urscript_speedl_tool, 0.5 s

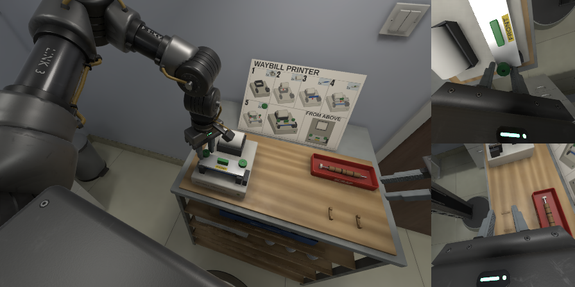R 417 406 217, -67 71 22, 31 0 95, 36. L -33 483 388, 0 100 0, -77 0 -64, 34. Base. Camera 607, 0 75 66, 100 0 0

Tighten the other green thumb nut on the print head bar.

speedl(in_tool([0.000, 0.000, 0.000, 0.00, 0.00, 0.00]), a=5) # right
rq_move(172) # right
speedl(in_tool([0.000, 0.000, -0.001, -0.01, 0.01, -2.09]), a=5) # left
rq_move(178) # left
set_base([0.000, 0.000, 0.000])
